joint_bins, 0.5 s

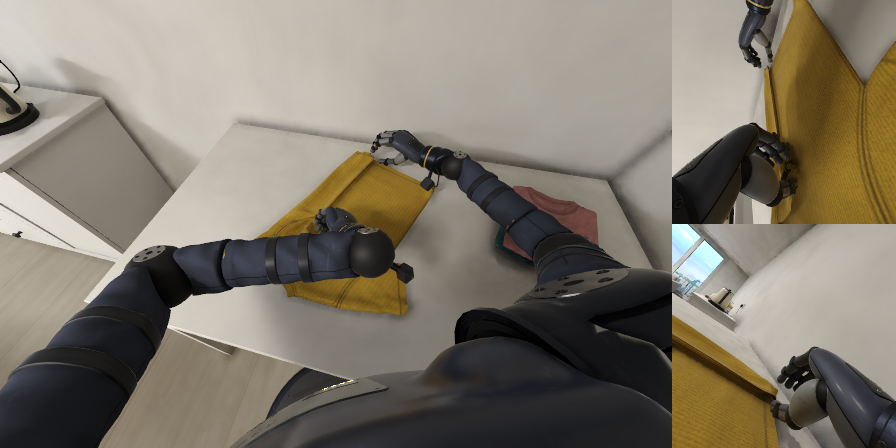R joints 19 51 -20 74 141 -31 -90, 638 -375 36, 62 38 -69, 59 35 72, 25, tips 15 27 124, 21 67 125, 4 67 125, -12 68 122, -28 69 109. L joints 62 -9 -93 102 15 -111 51, 409 -120 39, 32 47 -82, -82 57 0, 26, tips 15 -26 124, 21 -67 125, 4 -67 125, -12 -67 122, -28 -70 109. Torso joints 612. Base. Head -22 54. Camera 118 -27 533, 54 -22 -81, -37 -93 0

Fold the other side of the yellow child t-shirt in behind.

125 168 110 159 116 146 173 67 128 128 128 128 128 128 128 128 128 128 128 128 128 128 128 133 132 142 149 142 137 120 69 128 128 128 128 128 128 128 128 128 128 128 128 128 128 128 128 128 128 128 128 128
